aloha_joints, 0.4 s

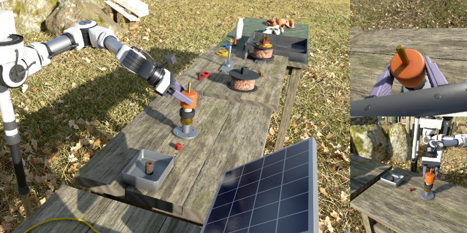R joints -65 100 87 119 134 62 -74, 848 53 143, 84 7 -53, 9 -100 0, 54. Torso joints 527. Camera 865 -1024 612, -5 89 -45, 99 8 6
[-1.139, 1.752, 1.527, 2.078, 2.347, 1.088, -1.300, 0.49, 0.527]

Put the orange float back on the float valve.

[-1.138, 1.757, 1.523, 2.076, 2.333, 1.091, -1.292, 0.62, 0.526]
